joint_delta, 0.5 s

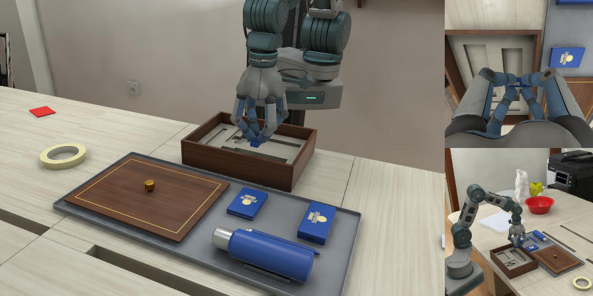R joints -42 70 19 109 0 51 37, 509 -62 109, 1 0 -100, 42 -91 0, 21, tips 0 -20 156, 20 0 155, 0 19 156, -19 0 155. Torso joints 534. Base. Camera 1268 -64 465, -88 -9 -46, -11 99 1

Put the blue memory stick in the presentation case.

R512645389680505435340485t500505498i489500495m500491495r510500495 B500500500
